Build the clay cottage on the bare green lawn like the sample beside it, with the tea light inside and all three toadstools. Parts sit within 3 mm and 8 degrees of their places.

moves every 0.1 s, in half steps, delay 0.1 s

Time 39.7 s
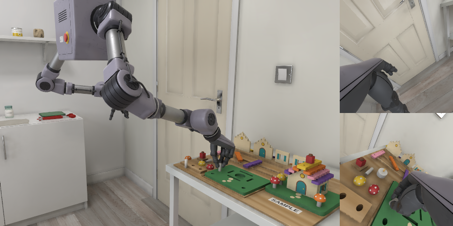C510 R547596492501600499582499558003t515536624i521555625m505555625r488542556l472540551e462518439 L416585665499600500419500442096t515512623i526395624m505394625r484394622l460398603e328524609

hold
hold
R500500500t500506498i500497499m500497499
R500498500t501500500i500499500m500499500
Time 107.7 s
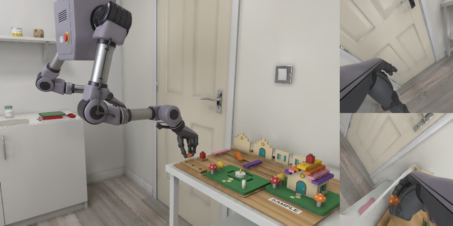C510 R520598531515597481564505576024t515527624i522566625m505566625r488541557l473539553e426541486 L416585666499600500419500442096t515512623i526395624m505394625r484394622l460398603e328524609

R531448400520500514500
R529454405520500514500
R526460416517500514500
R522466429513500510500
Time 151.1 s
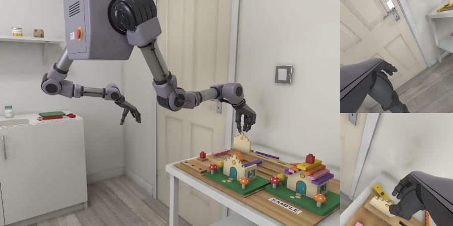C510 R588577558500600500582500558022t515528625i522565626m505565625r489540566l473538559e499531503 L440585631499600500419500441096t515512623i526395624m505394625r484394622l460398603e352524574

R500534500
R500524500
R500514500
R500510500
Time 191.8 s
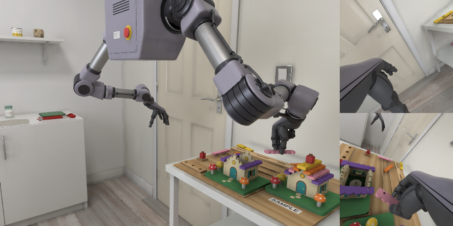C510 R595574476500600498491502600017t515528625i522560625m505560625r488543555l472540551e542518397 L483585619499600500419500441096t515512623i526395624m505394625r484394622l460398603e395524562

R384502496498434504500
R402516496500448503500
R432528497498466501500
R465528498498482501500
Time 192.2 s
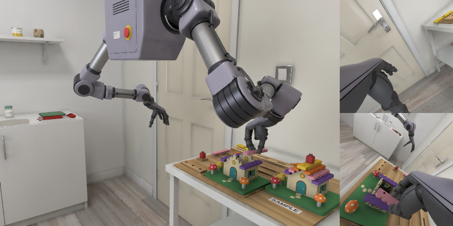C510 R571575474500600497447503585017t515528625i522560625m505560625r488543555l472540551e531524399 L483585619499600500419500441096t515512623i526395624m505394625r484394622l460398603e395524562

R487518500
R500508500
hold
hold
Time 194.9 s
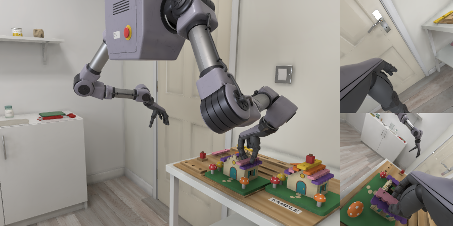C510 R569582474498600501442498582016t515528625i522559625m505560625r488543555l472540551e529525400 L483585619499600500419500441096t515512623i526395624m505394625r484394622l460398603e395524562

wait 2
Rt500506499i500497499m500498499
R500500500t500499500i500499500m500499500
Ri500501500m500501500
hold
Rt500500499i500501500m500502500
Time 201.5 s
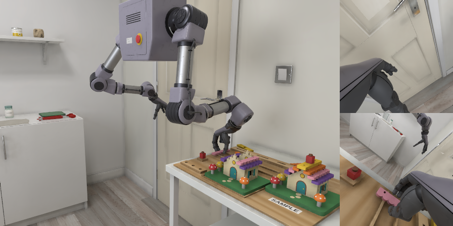C510 R560601549500600500442500582030t515524624i522569626m505569625r489540566l473538559e508543492 L486585673499600500419500441096t515512623i526395624m505394625r484394622l460398603e398524616

R500500500
hold
hold
Rt500502500i500497500m500499500
Rt500505500i499494500m500495500
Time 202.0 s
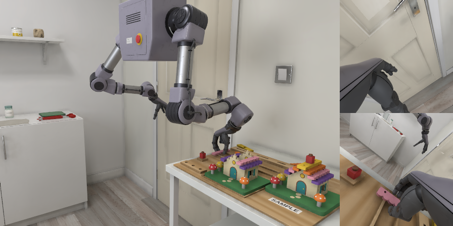C510 R560601549500600500442500582029t515525624i522568626m505569625r489540566l473538559e508543492 L486585673499600500419500441096t515512623i526395624m505394625r484394622l460398603e398524616

Rt500509500i499494500m500492500
Rt500505500i499494500m500493500
Rt500504500i499494500m500495500
Rt500503499i500497499m500499499
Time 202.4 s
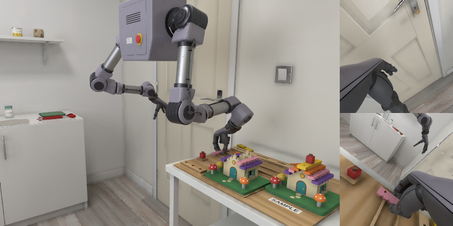C510 R560601549500600500442500582018t515529625i522562626m505562626r489540566l473538559e508543492 L486585673499600500419500441096t515512623i526395624m505394625r484394622l460398603e398524616

Rt501509497i500496498m500498498r500500497l500500498
Rt501510497
Rt501510498i500495499m500496499r500500497l500500497
Ri499494499r500500497
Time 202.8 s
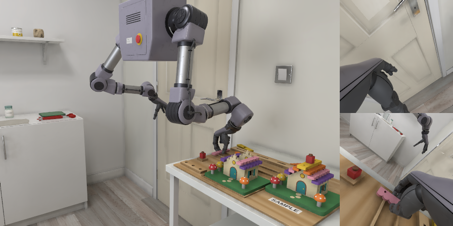C510 R560601549500600500442500582017t515531624i522563626m505563625r489540563l473538557e508543492 L486585673499600500419500441096t515512623i526395624m505394625r484394622l460398603e398524616

Rl500500498
Rr500500497l500500498
hold
Rt501509497r500501497l500501498
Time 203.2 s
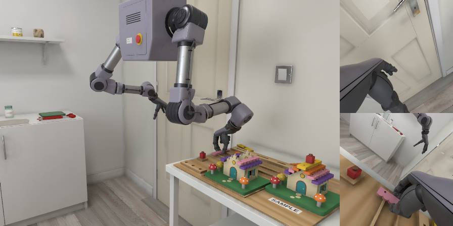C510 R560601549500600500442500582017t515530625i522562626m505563625r489540560l473538554e508543492 L486585673499600500419500441096t515512623i526395624m505394625r484394622l460398603e398524616

R500494500
R500486497501504502500
R499472483500524500500r500501498l500501498
R499462464500548500500
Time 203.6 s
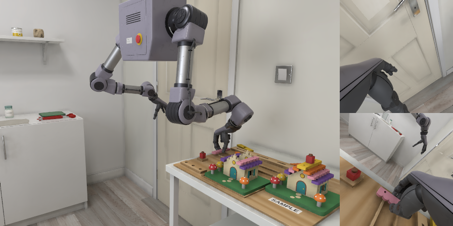C510 R560598548500600500448500585017t515531624i522562626m505563625r488542557l473539552e507542488 L486585673499600500419500441096t515512623i526395624m505394625r484394622l460398603e398524616

R497462450500564500500
R499466443498574501500
R500472445500576500500
R499476449500576500500
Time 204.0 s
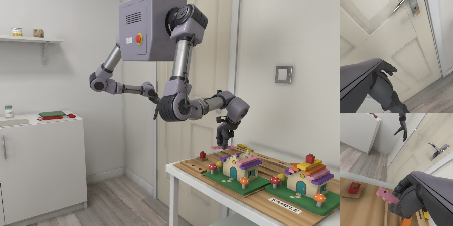C510 R560591537499600500494500600017t515531624i522562626m505563625r488542556l472539551e499533467 L486585673499600500419500441096t515512623i526395624m505394625r484394622l460398603e398524617

R499480449500576500500
R498482452500576500500
R500484453499576498500
R500484453499576498500
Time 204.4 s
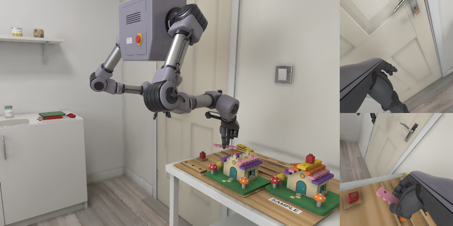C510 R560586527499600500546500589017t515531624i522562626m505563625r488542556l472539551e486523459 L486585673499600500419500441096t515512623i526395624m505394625r484394622l460398603e398524617

R500484453499578498500
R500484453498578501500
R498484454498576501500
R501484455497578500500
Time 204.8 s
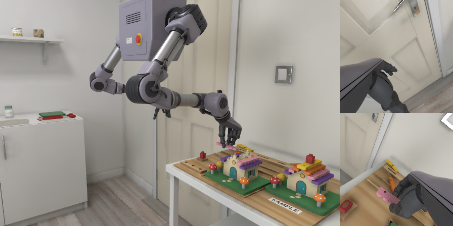C510 R560583518498600501585501552017t515531624i522562626m505563625r488542556l472539551e472518464 L486585673499600500419500441096t515512623i526395624m505394625r484394622l460398603e398524616

R500484453497578500500
R500486453497578500500
R500486450497576500500
R498484452498576501500
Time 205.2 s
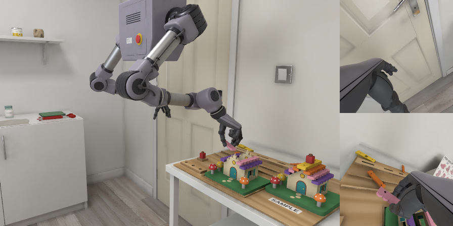C510 R560579508498600502600502500017t515531624i522562626m505563625r488542556l472539551e464517471 L486585673499600500419500441096t515512623i526395624m505394625r484394622l460398603e398524616

R499482449498578501500
R499484446498578501500
R499486440498578501500
R500488438497576500500
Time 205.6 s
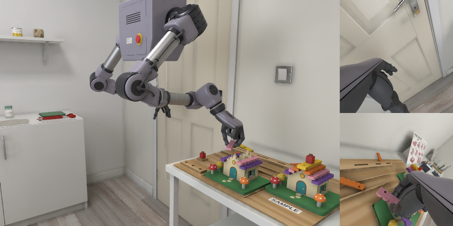C510 R560576499499600504589503454017t515531624i522562626m505563625r488542556l472539551e465518473 L486585673499600500419500441096t515512623i526395624m505394625r484394622l460398603e398524616

R501504442496568501500
R498520452497558503500
R498524470498536501500
R500518487498514501500
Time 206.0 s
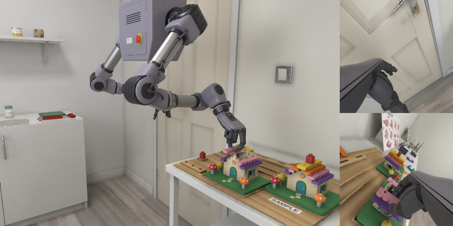C510 R560578488501600503559502419017t515531624i522562626m505563625r488542556l472539551e474521466 L486585673499600500419500441096t515512623i526395624m505394625r484394622l460398603e398524616

R499512498
hold
hold
hold
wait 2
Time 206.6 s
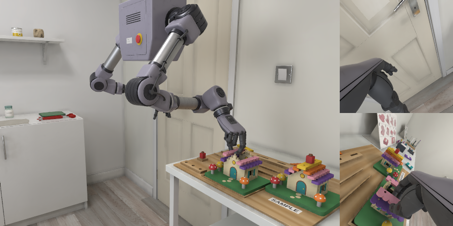C510 R560579487500600503558502419017t515531624i522562626m505563625r488542556l472539551e474522467 L486585673499600500419500441096t515512623i526395624m505394625r484394622l460398603e398524616

R500500500497500500500
R500502500496500498500
R501502502495500497500
R503502500495500497500
R503504500496500498500
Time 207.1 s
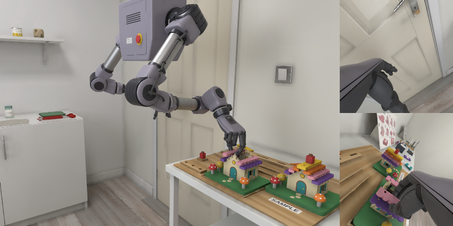C510 R560579487501600500558499418017t515531624i522562626m505563625r488542556l472539551e473523469 L486585673499600500419500441096t515512623i526395624m505394625r484394622l460398603e398524616

R500506500
R499506498
R499506498
R502506499
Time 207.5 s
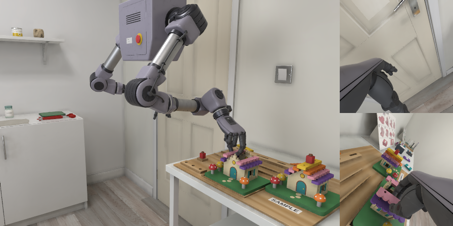C510 R560581487502600498558498419017t515531624i522562626m505563625r488542556l472539551e473523470 L486585673499600500419500441096t515512623i526395624m505394625r484394622l460398603e398524616

R500506500
R500506500
R500508500
R500508500
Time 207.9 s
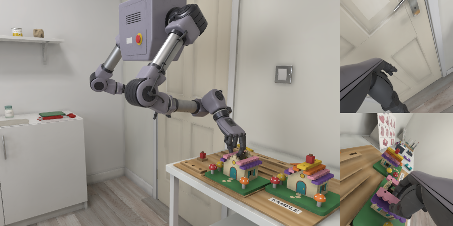C510 R560582487502600498558498419017t515531624i522562626m505563625r488542556l472539551e473523470 L486585673499600500419500441096t515512623i526395624m505394625r484394622l460398603e398524616

R500506500t501508498i500493497r500501500l500501500
hold
R500500500
hold
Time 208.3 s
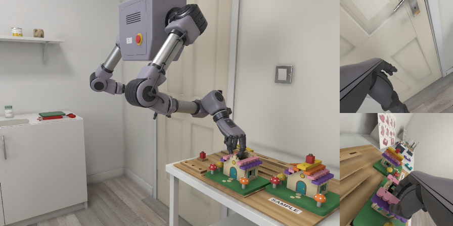C510 R560583487502600498558498419017t515530624i522562625m505562625r488543556l472540551e473523470 L486585673499600500419500441096t515512623i526395624m505394625r484394622l460398603e398524616

R500500500
hold
hold
hold
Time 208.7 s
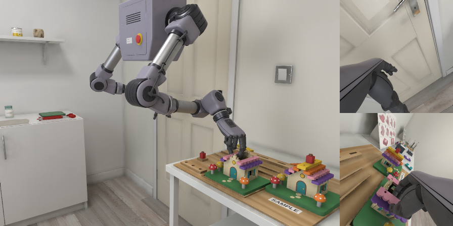C510 R560583487502600498558498418017t515530624i522562625m505562625r488543556l472540551e473523470 L486585673499600500419500441096t515512623i526395624m505394625r484394622l460398603e398524616

hold
R502502499502500506500
R502504499505500509500
R502502499504500507500
Ri500495499
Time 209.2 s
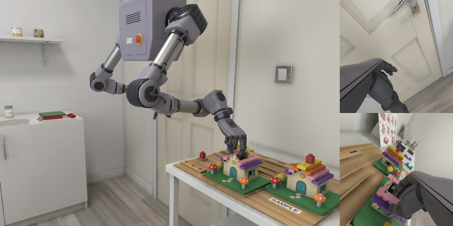C510 R561583487498600501558502418017t515530624i522561625m505562625r488543556l472540551e476523468 L486585673499600500419500441096t515512623i526395624m505394625r484394622l460398603e398524616

hold
hold
Rt500506499i500496499m500498499
R500500500t500501500i500499500m500499500
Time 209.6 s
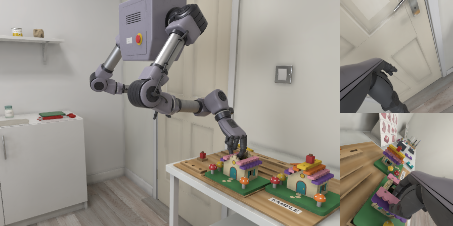C510 R561583487497600501558502418017t515530624i522562625m505562625r488543556l472540551e476523468 L486585673499600500419500441096t515512623i526395624m505394625r484394622l460398603e398524616

Rt500499500i500501500m500501500
hold
Ri500501500m500501500
Rt500499500i500501500m500502500
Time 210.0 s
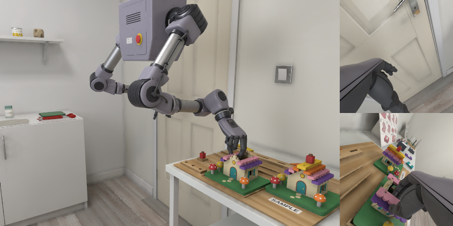C510 R561583487497600501558502418020t515528625i522563626m505563625r488543556l472540551e476523468 L486585673499600500419500441096t515512623i526395624m505394625r484394622l460398603e398524616

Rt500497500i500503500m500503500
Rm500503500
Rt500500499i500500499m500499500
R500494500t500498500i500502500m500502500
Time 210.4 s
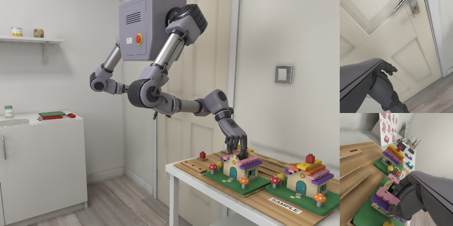C510 R561583487497600501558502418025t515526624i522566626m505566625r488543556l472540551e476523468 L486585673499600500419500441096t515512623i526395624m505394625r484394622l460398603e398524616

R500488500t500497500i500504500m500503500r500498504l500498504
R504468502t500498500m500504500r500499505l501498505
R511442504498502501500r500499505l501498506
R544442515498504501500r500499505l500499504
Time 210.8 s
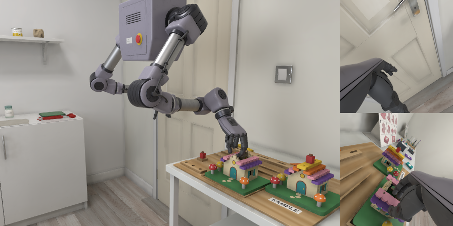C510 R561580487497600501558502419030t515524624i522569625m505569625r488542559l473538555e476523467 L486585673499600500419500441096t515512623i526395624m505394625r484394622l460398603e398524616

R584464528497508500500r500499504l500500503
R613494538496510501500r500499504
R621514544494510502500l500500501
R623526543494510502500
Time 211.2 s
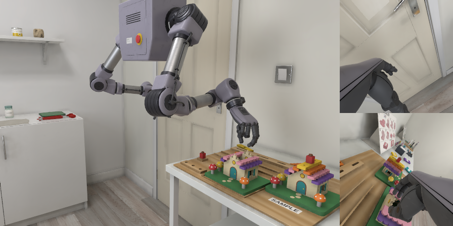C510 R575572492497600499554501416030t515524624i522569625m505569625r489540565l473538559e494533470 L486585673499600500419500441096t515512623i526395624m505394625r484394622l460398603e398524616

R617530542494512502500
R621530541494512502500
R620530543496512501500
R620530543494512500500
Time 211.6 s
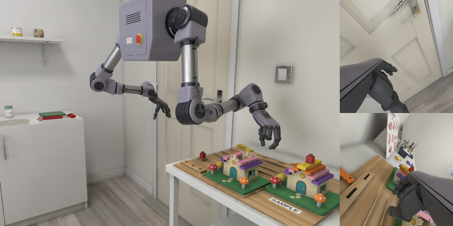C510 R600578501494600495547498412030t515524624i522569625m505569625r489540566l473538559e520542486 L486585673499600501419500441096t515512623i526395624m505394625r484394622l460398603e398524616

R618530544494510500500
R617532542496510501500
R616534541497508500500
R598540535497506500500
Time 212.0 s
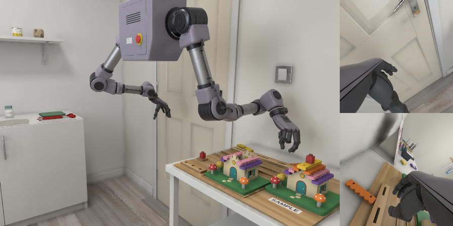C510 R627585511492599492539496408030t515524624i522569625m505569625r489540566l473538559e549539508 L486585673499600501419500441096t515512623i526395624m505394625r484394622l460398603e398524616

R568544524497504500500
R537540513
R515526506
R501514502500500497500
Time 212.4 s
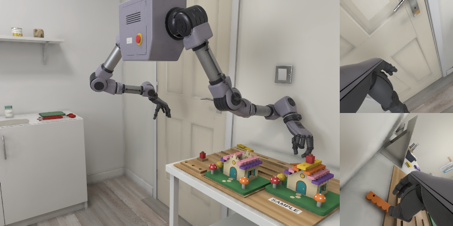C510 R640593515491599490536494407030t515524624i522569625m505569625r489540566l473538559e558534517 L486585673499600501419500441096t515512623i526395624m505394625r484394622l460398603e398524616

hold
hold
hold
R500510500
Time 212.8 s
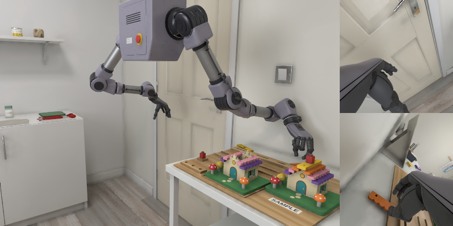C510 R640594516492599490536494407030t515524624i522569625m505569625r489540566l473538559e558534517 L486585673499600500419500441096t515512623i526395624m505394625r484394622l460398603e398524616

R501520502
R500530503
R500534503500500497500
R500534500
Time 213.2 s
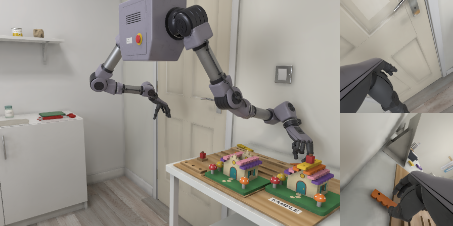C510 R640599516493599490536494407030t515524624i522569625m505569625r489540566l473538559e559533519 L486585673499600500419500441096t515512623i526395624m505394625r484394622l460398603e398524616

R499524498
R502516499500500500500
R500510500
hold
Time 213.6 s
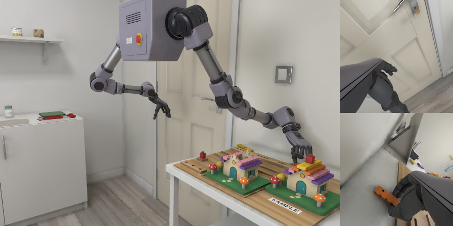C510 R640603516493599490536493407030t515524624i522569625m505569625r489540566l473538559e560533520 L486585673499600500419500441096t515512623i526395624m505394625r484394622l460398603e398524616

hold
Rt500501500i500498500m500499500
Rt500504500i500495500m500496500
R500502500t500508500i499492500m500492500
Rt500510501i500495500m500489501
Rt500503500i499494500m500495500
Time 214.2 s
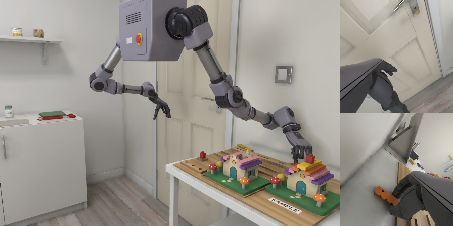C510 R640603515493599490536493407020t515529624i522563626m505566625r489540566l473538559e560532520 L486585673499600500419500441096t515512623i526395624m505394625r484394622l460398603e398524616

Rt500498500i500499500m500494500
Rt501505498i500496499m500497498r500500499
Rt501511497i500496498m500495498r500500497l500500498
Rt501512497i500495498
